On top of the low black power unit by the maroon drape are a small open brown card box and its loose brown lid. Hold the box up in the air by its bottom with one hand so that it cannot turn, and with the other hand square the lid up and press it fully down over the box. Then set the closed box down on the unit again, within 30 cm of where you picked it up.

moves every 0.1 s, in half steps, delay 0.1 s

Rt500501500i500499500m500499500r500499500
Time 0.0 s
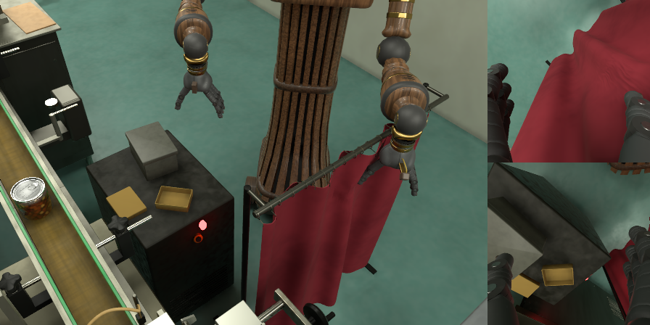C545 R466735545500600500599500488126t500425645i523574647m500574647r477574647e458674630 L606735462500600500401500513126t500576645i523426647m500426647r477426647e616682547

R498498493500504500500t500505500i500495500m500495500r500495500 L499494489496502499500
R493498481500508500500 L498486470488506497500
R488498469500516500500t500504500i500496500m500496500r500496500 L495474446481510492500
R486498463500522500500t500499500i500501500m500501500r500501500 L495462426474514490500
R485496460500526500500t500509502i500496501m500496501r500496501 L496452415470516487500
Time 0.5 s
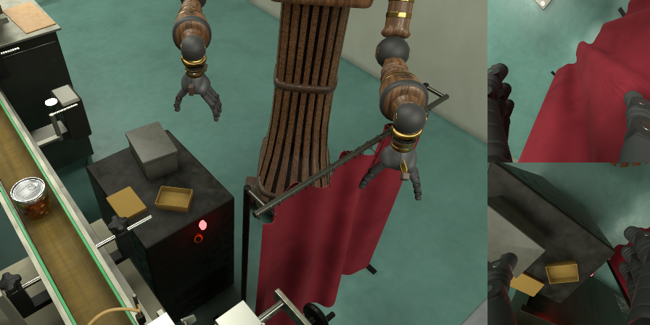C545 R464735540500600500598500479121t500430645i523568647m500568647r477568647e458676627 L605731454504599490402505518126t500576645i523426647m500426647r477426647e615681545

R485496464500526500500t500502500i500498500m500498500r500498500 L496446415470518487500
R487496467500526500500t500509502i500495501m500495501r500495501 L493442419471518485500
R488496469500526500500t500518503i500490502m500490502r500490502 L491438422469518485500
R488496471500526500500t500502500i500499500m500499500r500499500 L491434424470518483500
R489498472500526500500t500508501i500496501m500496501r500496501 L490430426472516483500
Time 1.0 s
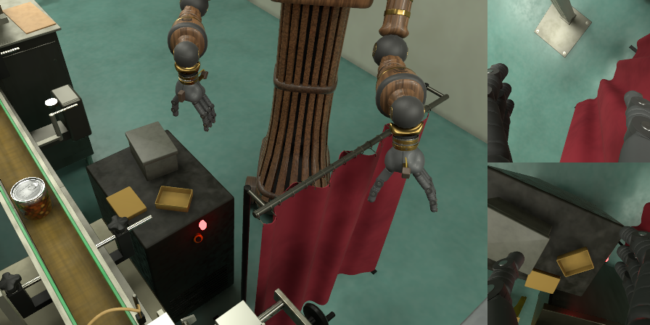C545 R461734531500600500591500458109t500437647i523564648m500564648r477564648e460679617 L604718432512593464407523529126t500576645i523426647m500426647r477426647e610675537

R489498472499526502500t500489497i500506498m500506498r500506498 L489428430472516483500
R489498472499526502500 L491426433472518481500
R491496474500526500500 L489422436473518479500
R490496476500526500500 L486418440473516479500
R490496476498526499500 L483416443473516479500
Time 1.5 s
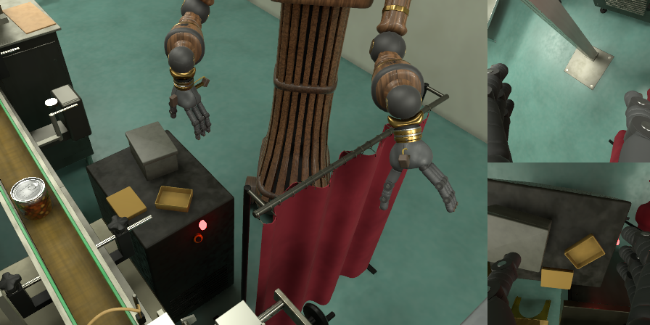C545 R458734523500600500576500435115t500433646i523566647m500566647r477566647e461681609 L601695411519575437420549535126t500576645i523426647m500426647r477426647e605669531

R490498476500526500500 L483412445473516478500
R491498474500526500500 L482410449473516478500
R491498474500526500500 L481410453475514478500
R489496474499526502500 L479408456476514476500
R489496474499528502500 L476406460476514476500
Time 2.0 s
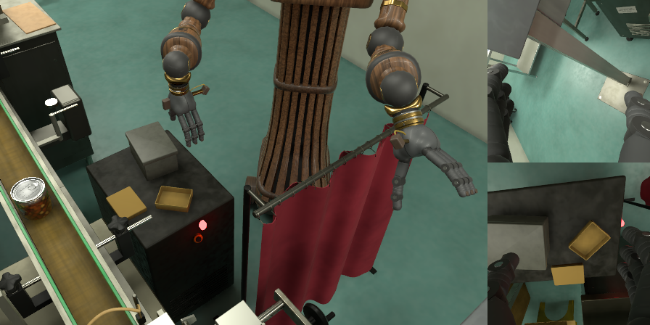C545 R455733516500600500557500418117t500432645i523567647m500567647r477567647e462682602 L596671396523554419438572531126t500576645i523426647m500426647r477426647e600662525

R491498474500528500500 L475404466476514476500
R491498474498526499500 L474404469476514474500
R491498474500526500500 L473404471474514474500
R491496474500526500500 L472402475474512474500
R489496474500526500500 L468404480477512472500
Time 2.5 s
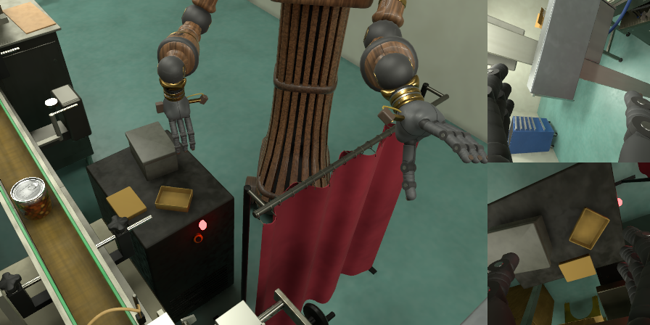C545 R453733509500600500534500406117t500431645i523567647m500567647r477567647e463682594 L589644386521528406462591518126t500576645i523426647m500426647r477426647e596655521

R487496473500526500500 L467402484477512472500
R488496469500526500500 L465402485476510474500
R490498470499526502500 L464402489477510472500
R489498468499526502500 L462402495477510472500
R487496465498526499500 L461406497477508472500
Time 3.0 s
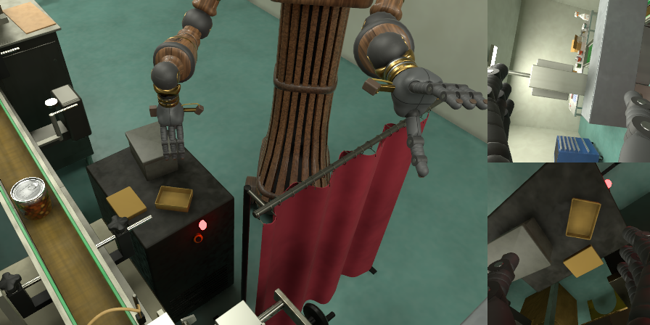C545 R450732501500600501510501400117t500431645i523567647m500567647r477567647e465681585 L579617382516502401488599501126t500576645i523426647m500426647r477426647e592647517

R487494465498524499500 L462412501478508475500
R487496467500520500500 L465420504481508478500
R488498471500516500500 L472438504485506481500
R490498476500512500500 L480456503487502486500
R496496486499508502500 L489476503494502492500
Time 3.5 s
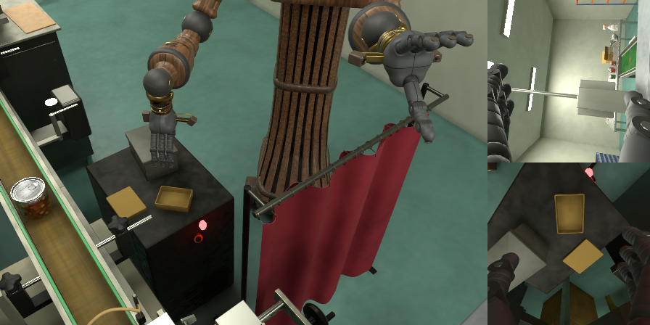C545 R446732492501600500490500400117t500431645i523567647m500567647r477567647e465678576 L570595382508483402509598484126t500576645i523426647m500426647r477426647e588641515

R499498496
R500498500
hold
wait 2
R500500500
R500506500e500506500 L502504501e500506500
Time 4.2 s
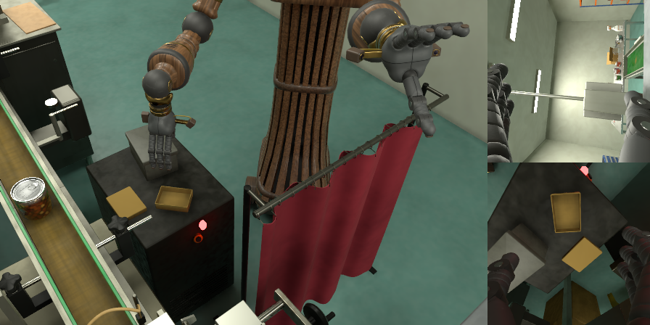C545 R446731490500600500488500401117t500431645i523567647m500567647r477567647e466678574 L569593383507481402511598482126t500576645i523426647m500426647r477426647e588640514

R500516500e500516500 L502514501e500516500
R500526500e498528499 L500528500e500528500
R500536500e500538500 L498538499e500538500
R500546500e500542500 L498546499e499544502
R500550500e502542501 L499550502e499546502
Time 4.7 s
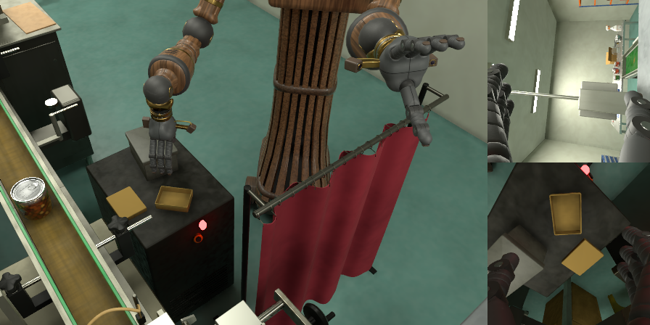C545 R446737490500600500488500401117t500431645i523567647m500567647r477567647e466683573 L569599383507481402511598482126t500576645i523426647m500426647r477426647e588646514

R500548500e502540501 L501548502e499546502
R501542502e500540500 L501542502e500542500
R501536502e498540499 L502536501e500538500
R500536500e498540499 L500536500e500538500
R500540500e498540499 L500540500e500540500
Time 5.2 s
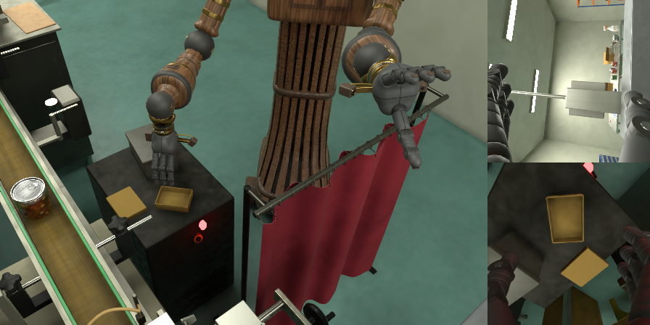C545 R446750490500600500488500401117t500431645i523567647m500567647r477567647e466695574 L569612383507481402511598482126t500576645i523426647m500426647r477426647e588658515

R500538500e498540499 L500540500e500540500
R500540500e500540500 L500538500e500540500
R500538500e498540499 L501536502e500540500
R500538500e498540499 L501538502e500540500
R499538502e498540499 L500540500e500540500
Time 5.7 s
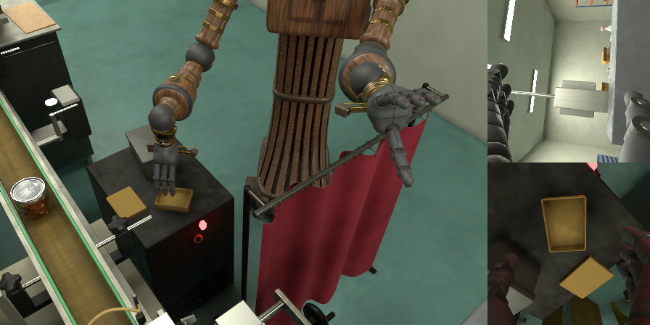C545 R446760490500600500488500401117t500431645i523567647m500567647r477567647e466706573 L569622383507481402511598482126t500576645i523426647m500426647r477426647e588669515

R499538502e498540499 L500540500e500540500
R500540500e500540500 L500538500e500540500
R500540500e500540500 L499538502e500540500
R502538501e500540500 L499536502e500540500
R502536501e500540500 L500538500e500540500
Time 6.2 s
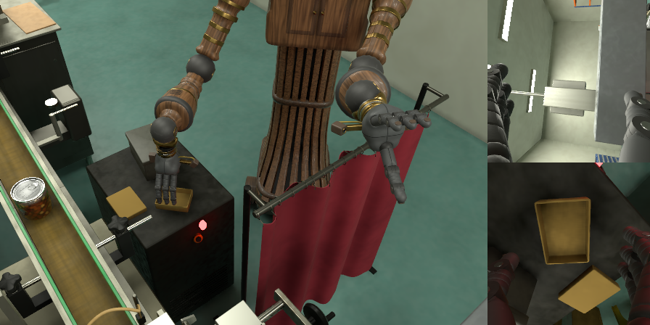C545 R445772490500600500488500401117t500431645i523567647m500567647r477567647e466717574 L569634383507481402511598482126t500576645i523426647m500426647r477426647e588680515

R500536500e498540499 L500536500e500540500
R500530500e496540501 L502530501e501538498
R500520500e496530501 L501518502e499526498
Re498514499 L499508502
L499500502
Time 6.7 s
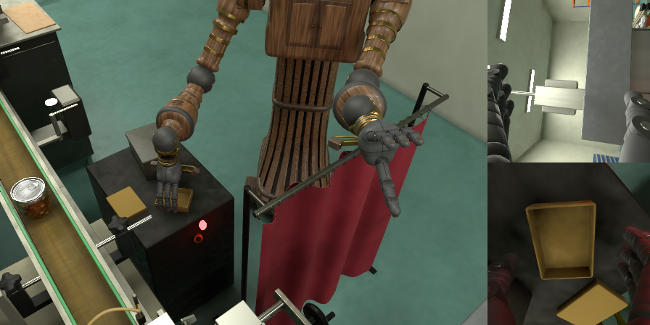C545 R446780490500600500488500401117t500431645i523567647m500567647r477567647e466727574 L569643383507481402511598482126t500576645i523426647m500426647r477426647e588689514

hold
hold
hold
hold
R499504502
R499508504
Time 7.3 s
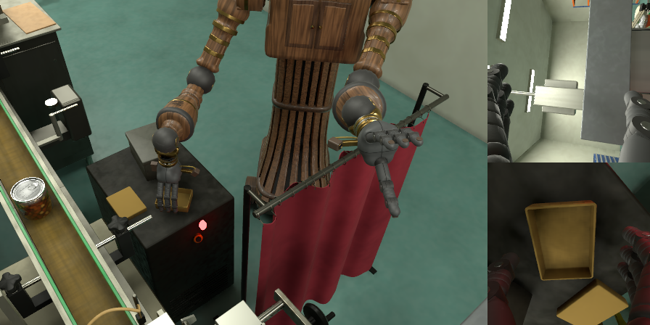C545 R446781490500600500488500401117t500431645i523567647m500567647r477567647e466728574 L569643383507481402511598482126t500576645i523426647m500426647r477426647e588690514

R501510504
R501510502501502498500
R499510502
R499508502t500503500i500498500m500498500r500498500
R499510502t500511500i500489500m500489500r500489500
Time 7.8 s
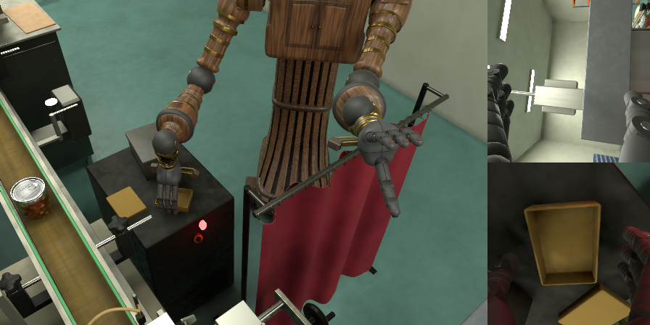C545 R445784491501600500487500401117t500431645i523567647m500567647r477567647e466728574 L569643383507481402511598482126t500576645i523426647m500426647r477426647e588690514

R499510502t500512500i500488500m500488500r500488500
R500510500i500490500m500490500r500490500
R500510500t500506500
R500510500t500496500i500499500m500499500r500499500
R502510501i500499500m500499500r500499500
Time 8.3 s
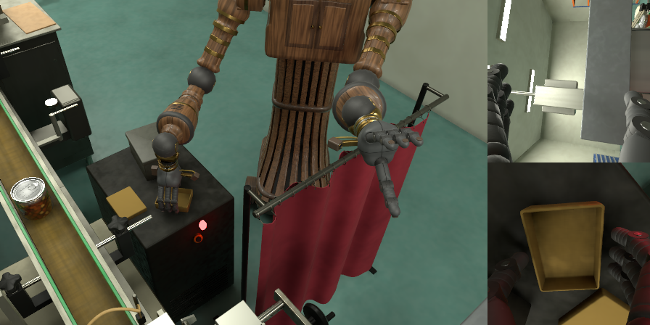C545 R445787491501600500487500401093t500443646i523554647m500554647r477554647e467728574 L569643383507481402511598482126t500576645i523426647m500426647r477426647e588690514

R502510501t500501499
R499510502t500501499
R500506500t500506500i500497500m500497500r500497500
Rt500502500i500499500m500499500r500499500
Rt500505500i500498500m500498500r500498500
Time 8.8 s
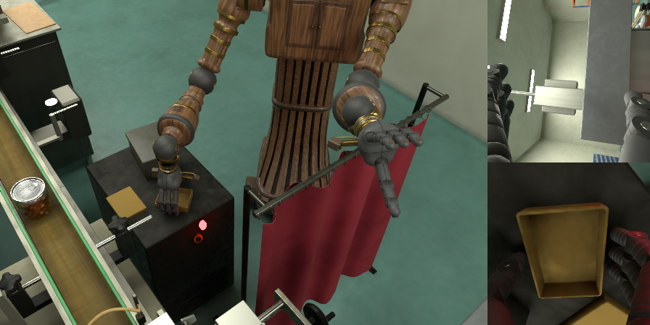C545 R446789491501600500487501401092t500443645i523553647m500553647r477553647e467728574 L569643383507481402511598482126t500576645i523426647m500426647r477426647e588690514

Rt500502500i500498500m500498500r500498500
Rt500504500i500495500m500495500r500495500
Rt500504500i500495500m500495500r500495500
Rt500504500i500495500m500495500r500495500
Rt500504500i500495500m500495500r500495500
Ri500495500m500495500r500495500
Rt500503500i500495500m500495500r500495500
Rt500499500i500499500m500499500r500495500
Rt500503500r500499500
Rt500507500i500498500m500498500r500499500
Rt500511500i500496500m500496500r500497500
